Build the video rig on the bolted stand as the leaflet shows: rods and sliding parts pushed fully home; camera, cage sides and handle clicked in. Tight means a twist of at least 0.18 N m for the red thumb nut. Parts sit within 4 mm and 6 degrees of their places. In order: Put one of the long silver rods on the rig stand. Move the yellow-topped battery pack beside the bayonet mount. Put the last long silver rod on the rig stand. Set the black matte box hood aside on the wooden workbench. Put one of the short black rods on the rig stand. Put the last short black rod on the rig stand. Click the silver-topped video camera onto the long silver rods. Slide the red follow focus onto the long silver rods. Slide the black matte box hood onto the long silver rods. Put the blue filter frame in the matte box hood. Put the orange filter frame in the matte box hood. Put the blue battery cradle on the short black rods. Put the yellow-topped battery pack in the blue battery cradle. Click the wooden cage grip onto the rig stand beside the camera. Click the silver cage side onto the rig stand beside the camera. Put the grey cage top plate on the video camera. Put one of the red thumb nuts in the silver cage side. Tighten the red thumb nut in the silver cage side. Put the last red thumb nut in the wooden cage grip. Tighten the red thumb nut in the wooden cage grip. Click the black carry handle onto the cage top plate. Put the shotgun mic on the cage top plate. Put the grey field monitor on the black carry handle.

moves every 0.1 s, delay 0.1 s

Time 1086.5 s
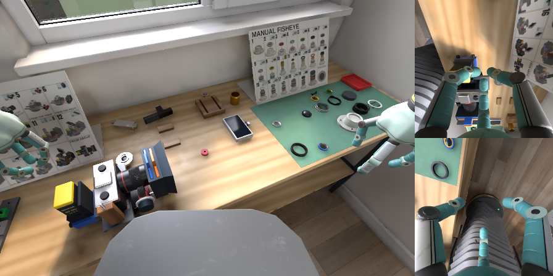C550 R596590311500600499520499402078t500453647i541523647m459524646e640540257 L397590307500600499422501563015t500515647i514492647m486492647e356541251 E499549

hold
hold
hold
hold
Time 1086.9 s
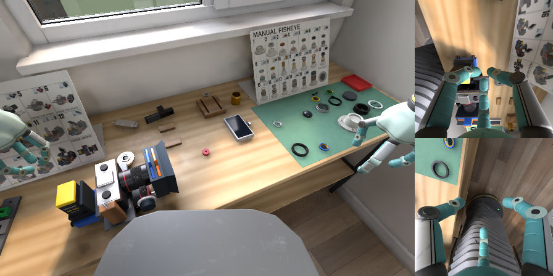C550 R597590311500600499519499402078t500453647i541523647m459524646e640540257 L397590308500600499422501563015t500515647i514492647m486492647e356540251 E499549

hold
E505499
E526495
E557489
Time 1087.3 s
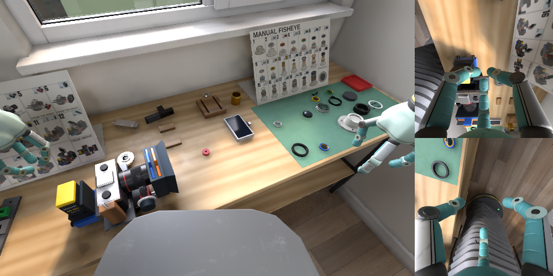C549 R597590311500600499519499402078t500453647i541523647m459524646e641540257 L397590308500600499423501563015t500515647i514492647m486492647e356540252 E499549

E589484
E606481
E604481
E582485
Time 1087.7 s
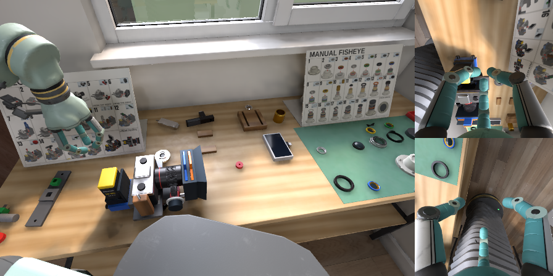C546 R618591277500600499489499401078t500453647i541523647m459524646e643541212 L426592334500600499445501584015t500515647i514492647m486492647e370542292 E516546

hold
hold
hold
hold
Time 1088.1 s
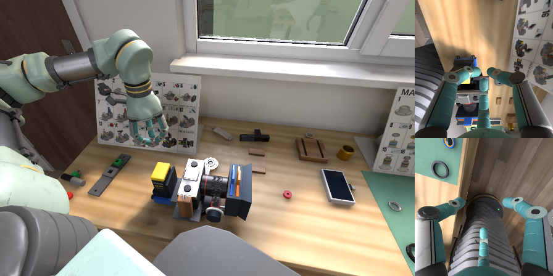C543 R627592241500600499462499407078t500453647i541523647m459524646e634543172 L459593349500600499470501595015t500515647i514492647m486492647e394543324 E532543

hold
hold
hold
L505497485500510500500t500507500i505497500m495497500
L511494470500521500500t500515500i513493500m487493500
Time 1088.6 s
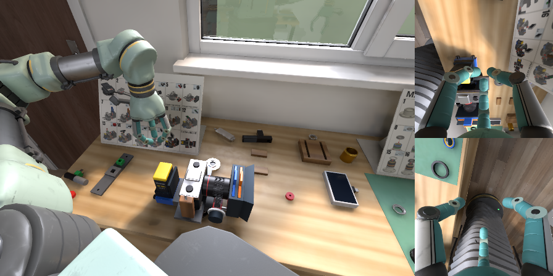C543 R627592240500600499461499408078t500453647i541523647m459524646e634543171 L460593349500600499471501596015t500515647i514492647m486492647e395543325 E533543

L518491454500532500500t500522500i519489500m481489500
L522490449500538499500
L527492461500545499500
L531495482499549499500
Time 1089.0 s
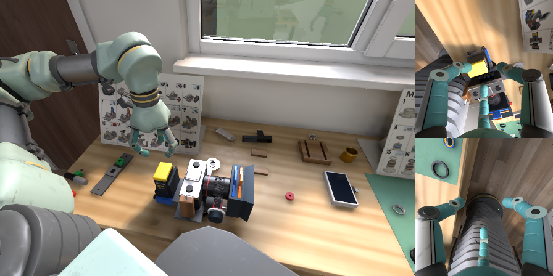C543 R627592240500600499461499408078t500453647i541523647m459524646e634543171 L466590334500600500509500600056t500537647i531482647m469482647e397541327 E533543

L534499512499549500500
L535502535499546500500e536487522
L535504549500543499500
L534504554500542499500
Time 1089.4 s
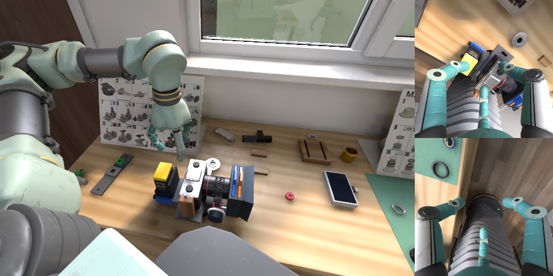C543 R627593241500600499461499408078t500453647i541523647m459524646e634543171 L478590339499600499563502578061t500539647i533481647m467481647e407538334 E533543

L533505554501542499500
L533505554501543499500
L533505554501543499500
L533504555501542499500
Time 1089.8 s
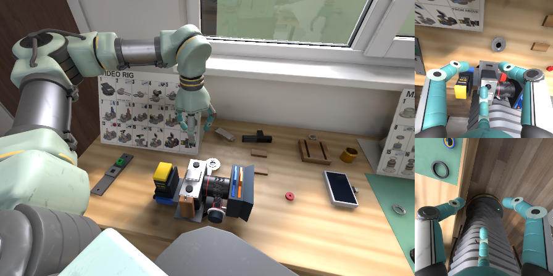C543 R627593240500600499461499408078t500453647i541523647m459524646e633543171 L491592358500600498593501537061t500539647i533481647m467481647e421534341 E533543

L532504553501541499500
L531504549501539499500
L528503544501536499500
L525503541501533499500
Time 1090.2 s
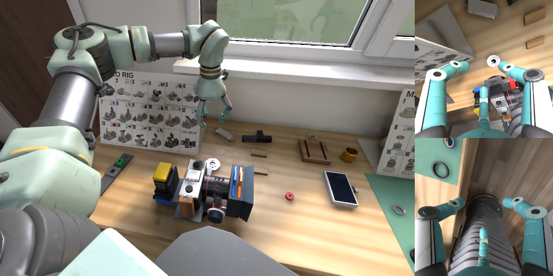C543 R627593240500600499461499408078t500453647i541523647m459524646e633543171 L502594376500600498599500488061t500539647i533481647m467481647e437532345 E533543

L525503542501533499500
L526505542501534500500
L524509539501535500500
L520514532501534500500
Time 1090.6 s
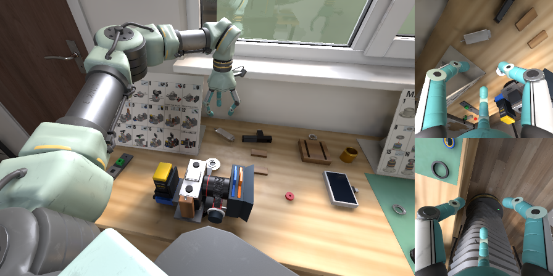C543 R627592240500600499461499408078t500453647i541523647m459524646e633543171 L512596391500600499587500450061t500539647i533481647m467481647e454533347 E533543

L512521521501531499500
L506527511501528499500
L501535504501527499500
L499541501501529500500
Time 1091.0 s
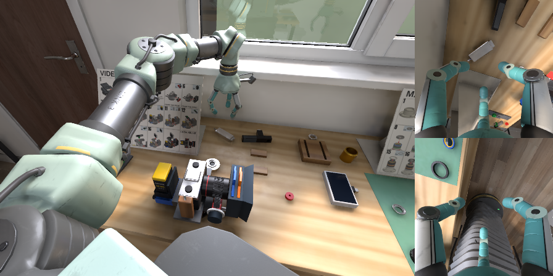C543 R627593240500600499461499408078t500453647i541523647m459524646e633543171 L516604398500600499562500422061t500539647i533481647m467481647e467538347 E533543

L499544499500530500500
L499542499500528500500
L499529499500519499500
hold
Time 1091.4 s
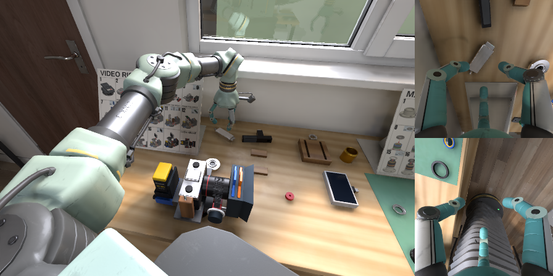C543 R627593240500600499461499408078t500453647i541523647m459524646e633543171 L516619399499600499532500405061t500539647i533481647m467481647e469547348 E533543

hold
hold
hold
hold
L498510500
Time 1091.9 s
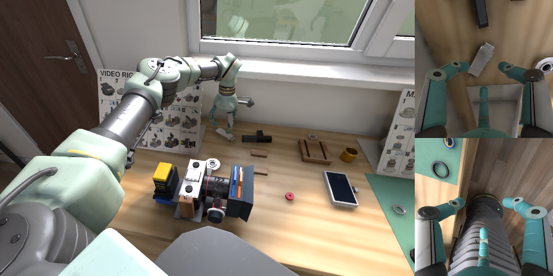C543 R627592240500600499461499408078t500453647i541523647m459524646e633543171 L516621399500600500528500404061t500539647i533481647m467481647e469549348 E533543

L497522501
L497530501501501500500
L497530501
L498527500
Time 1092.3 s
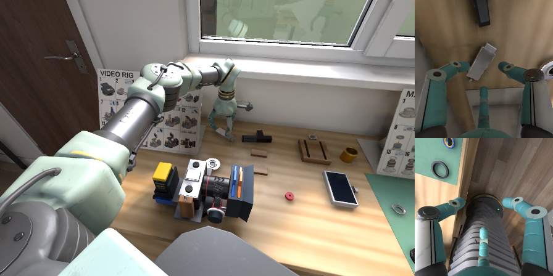C543 R627593240500600499461499408078t500453647i541523647m459524646e633543171 L516628399500600500528500404061t500539647i533481647m467481647e470553348 E533543

L498523499500500500500
L499514499
hold
hold
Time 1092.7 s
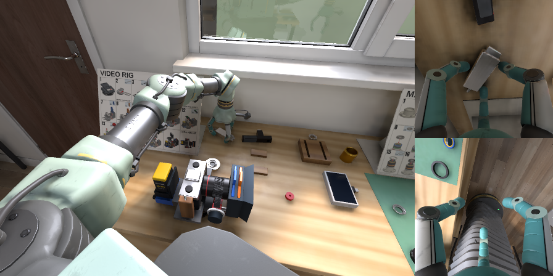C543 R627593240500600499461499408078t500453647i541523647m459524646e633543171 L516637400500600500527500404061t500539647i533481647m467481647e472559347 E533543

hold
Li501499500
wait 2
Lt500491500i493504500m507504500
Lt500488500i490506500m510506500
Lt500494500i496502500m505503500
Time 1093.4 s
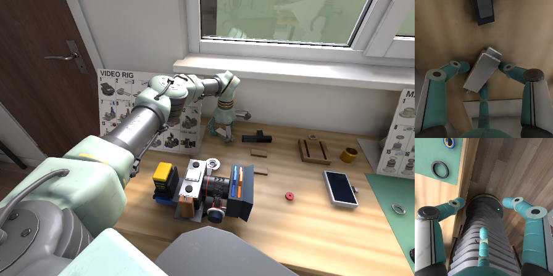C543 R627593240500600499461499408078t500453647i541523647m459524646e633543171 L516637400500600500527500404059t500537647i532481646m467481647e472559347 E533543

Lt500484494i480511492m520511492
Lt500471485i464521477m535519478
Lt500465479i456526466m541522469
Lt500472484i457526467m532512479
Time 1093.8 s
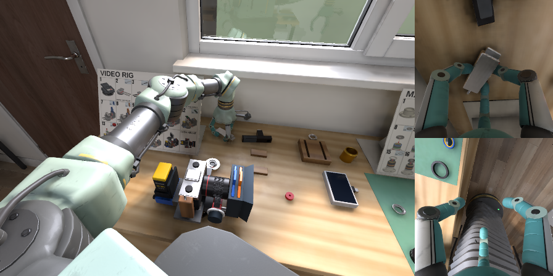C543 R627593240500600499461499408078t500453647i541523647m459524646e633543171 L516637400500600500527500404035t500524644i527484646m480493643e472559347 E533543

Lt500480489i462529472m522496492
Lt500488495i474535478m508482504
Lt500493499i482535484m504476508
Lt500497500i487533488m500475508
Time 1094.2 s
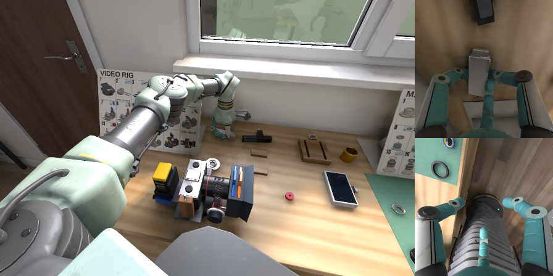C543 R627593240500600499461499408078t500453647i541523647m459524646e633543171 L516637400500600500527500404022t500515641i520476645m491507635e472559347 E533543

Lt500501501i490526492m497476508
L499494497t501505501i491517495m492479507
L499484497t501506501i488509496m493485504
L499473498t500505501i488504497m495490502
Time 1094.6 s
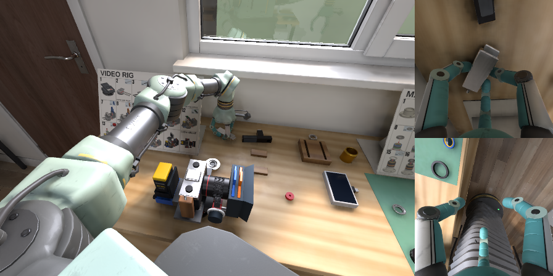C543 R627593240500600499461499408078t500453647i541523647m459524646e633543171 L516636400500600500527500404032t500520644i531486647m484494643e472559347 E533543

L499467499t500502501i484505495m501494500
L499472498t501495498i477511490m510498497
L499483498t501487495i470517485m520504492
Lt501483493i466519481m525506489
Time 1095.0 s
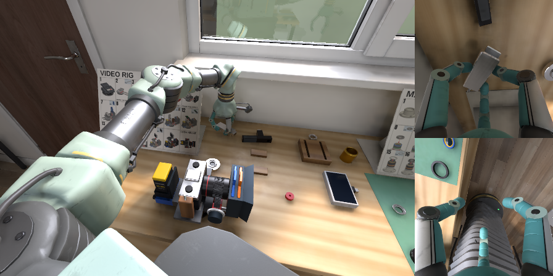C543 R627593240500600499461499408078t500453647i541523647m459524646e633543171 L516627400500600500527500404038t500524645i529485647m478489645e470553348 E533543

L498498499t501484493i466519480m524505489
Lt501487494i470517484m520502491
Lt501491496i473516487m516498494
Lt501493498i475515489m513496496
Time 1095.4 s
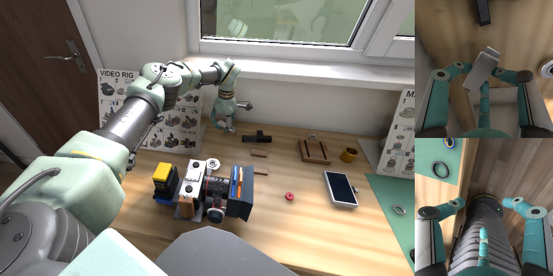C543 R627593240500600499461499408078t500453647i541523647m459524646e633543171 L516626400500600500527500404033t500521644i529485647m482491644e469552348 E533543

Lt501495498i477514490m511495497
Lt501496498i478513490m510494497
Lt501497498i479512491m508494498
Lt501497499i480511492m507494499
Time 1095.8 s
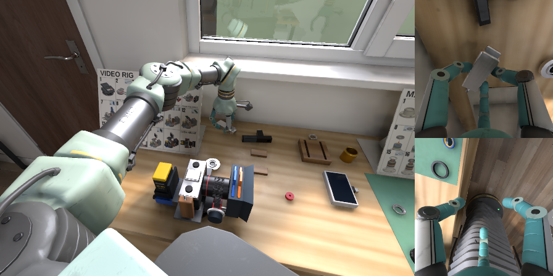C543 R627593240500600499461499408078t500453647i541523647m459524646e633543171 L516626400500600500527500404035t500522645i530485647m482490644e469552348 E533543

Lt500494497i479510492m509505495
L500498498t500491497i476512491m512506494
Lt500491496
Lm513502495
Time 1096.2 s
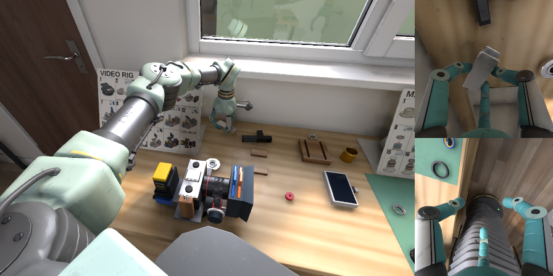C543 R627593240500600499461499408078t500453647i541523647m459524646e633543171 L516626400500600500527500404034t500522644i528484647m481493644e469552348 E533543

Lt500492497i480514491m512499496
Lt500493498i481514492m511498497
Lt500494498i482514492m510497497
L498497499t500494498i483513493m509496498
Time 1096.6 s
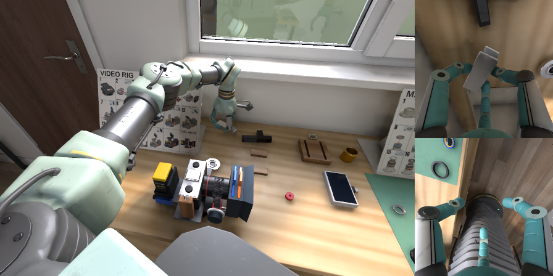C543 R627593240500600499461499408078t500453647i541523647m459524646e633543171 L516626400500600500527500404033t500522644i528484647m481494643e470552348 E533543

L498485499t500495498i484512493m508496498
L498470499t500496498i484512494m506495499
L499451498t500497498i485511494
L499440498m505495499
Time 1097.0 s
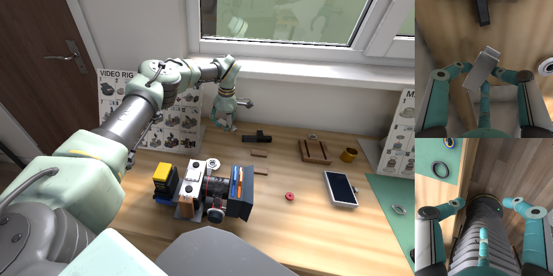C543 R627593240500600499461499408078t500453647i541523647m459524646e633543171 L516622400500600500527500404034t500522645i530484647m482492644e469549348 E533543

L499433498i484511494m506496499
L499432499t500493497i480513491m509498497
L499431499t500491497i477515490m512499496
L499431498t500490496i476516488m513499495
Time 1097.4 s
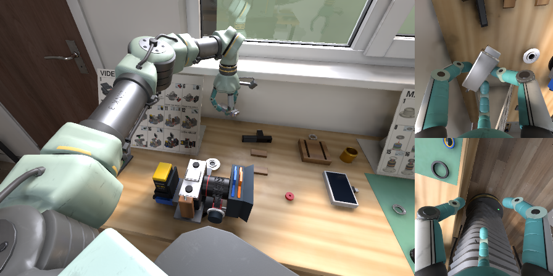C543 R627593240500600499461499408078t500453647i541523647m459524646e633543171 L516600400500600500527500404034t500522644i530485647m482492644e468536347 E533543

L495433493i476515489
L491438487t500492497i476512490m510504495
L484456477t500493497i477511491m509503496
L477476469t500494498i478511492m508502497
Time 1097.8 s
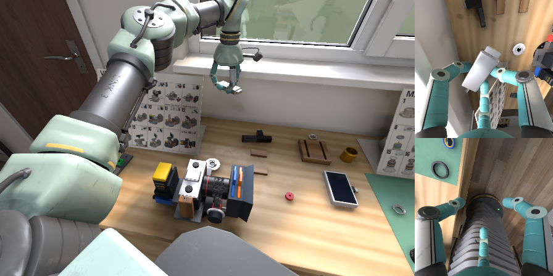C543 R627593240500600499461499408078t500453647i541523647m459524646e633543171 L515577398500600500527500404033t500521644i530485647m483492643e469523344 E533543

L472491461t500495498i481512492m508500497
L468496454i482512493m508499497
L465498448t500495498i484512493m508498498
L463499443t500496498m507497498
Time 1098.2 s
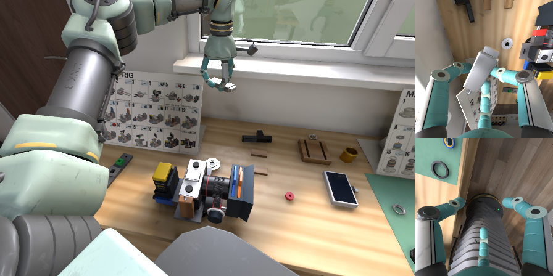C543 R627592240500600499461499408078t500453647i541523647m459524646e633543171 L507571386500600501527501404033t500521644i528483647m482494643e451517342 E533543

L462502443
L462511449i484512494
L464525461t500494498i482512493m509498497
L472542482t500492497i480513491m511499496e470523497
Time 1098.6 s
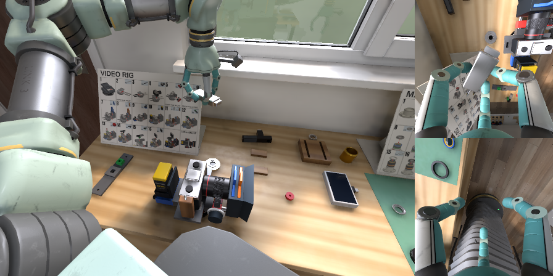C543 R627592240500600499461499408078t500453647i541523647m459524646e633543171 L494572367500600501527501404034t500522644i529484647m482494643e429517339 E533543

L480555501i480514491
L486561513
L488561517
L489553515
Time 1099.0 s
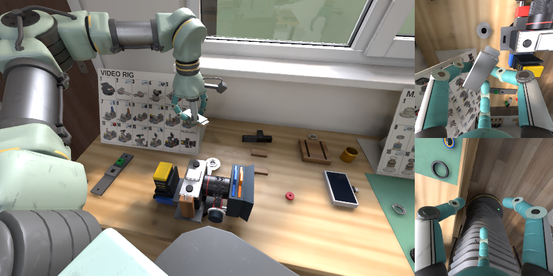C543 R627592240500600499461499408078t500453647i541523647m459524646e634543171 L486589364500600500527500404033t500522644i529485647m482493643e420526339 E533543

L491542512t500493497i481513492m509498497
L494524506
hold
L499501500
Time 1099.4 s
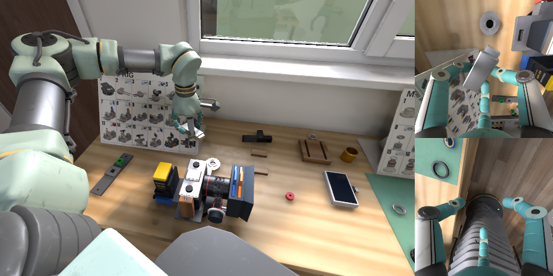C543 R627592240500600499461499408078t500453647i541523647m459524646e633542171 L483605369500600500527500404033t500522644i529485647m482493643e420534340 E533543

hold
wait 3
L500498500i482514492m509497497
hold
hold
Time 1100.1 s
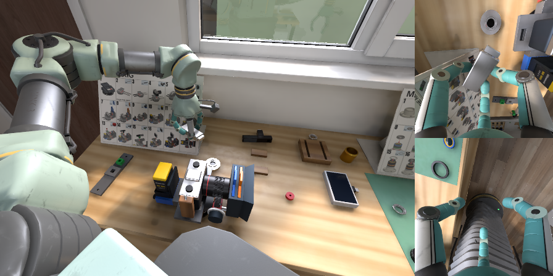C543 R627592240500600499461499408078t500453647i541523647m459524646e633543171 L483606369500600500527500404033t500522644i530485647m483493643e419535340 E533543

hold
Li477510491m508502497 B500501501
B498504510
B493510525
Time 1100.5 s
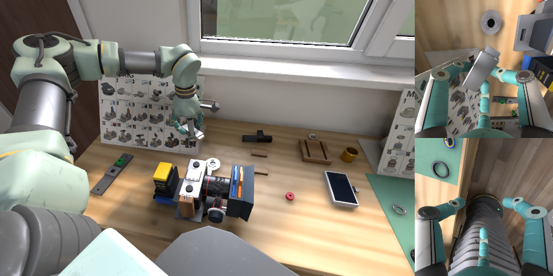C543 R627592240500600499461499408078t500453647i541523647m459524646e633543171 L483606369500600500527500404033t500521644i529484647m482493643e420535340 E533543

Li479513491m510501496 B489517542
B485522555
Li481514491m511500496 B483526565
B481528569
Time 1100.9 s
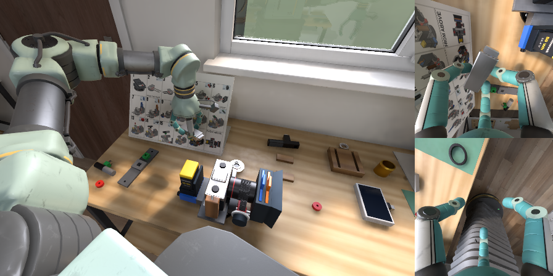C543 R626592240500600499461499408078t500453647i541523647m459524646e633542167 L482606369500600500527500404033t500521644i528484647m482494643e423535342 E533543

B481528569
B483525563
Li481514491m511499496 B486521554
B489516541
